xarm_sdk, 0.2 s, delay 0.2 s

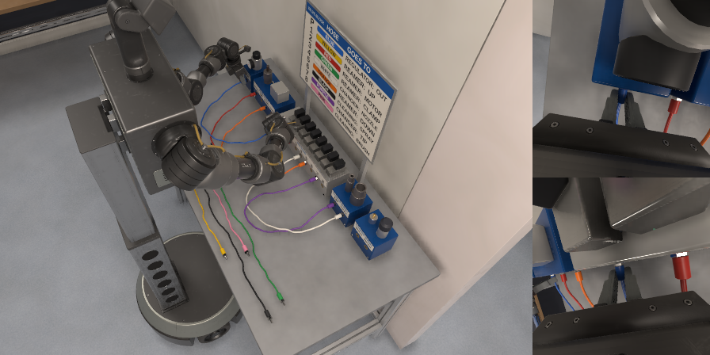R 544 167 55, 31 50 -81, 1 -85 -53, 14. L 543 503 57, 27 -3 -96, 0 -100 4, 14. Base. Camera -49 -907 1437, 26 51 -82, 89 -45 0
right.set_servo_cartesian([543.7, 167.5, 55.4, -146.8, -15.7, -9.6])
right.set_gripper_position(104)
left.set_servo_cartesian([543.5, 503.2, 56.6, 177.8, -15.6, 0.9])
left.set_gripper_position(104)
base.move(0.0, 0.0, 0.0)

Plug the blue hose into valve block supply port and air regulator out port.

right.set_servo_cartesian([543.9, 167.6, 55.3, -146.7, -15.6, -9.6])
right.set_gripper_position(212)
left.set_servo_cartesian([543.6, 503.4, 56.3, 177.9, -15.7, 0.9])
left.set_gripper_position(212)
base.move(0.1, 0.0, 0.0)
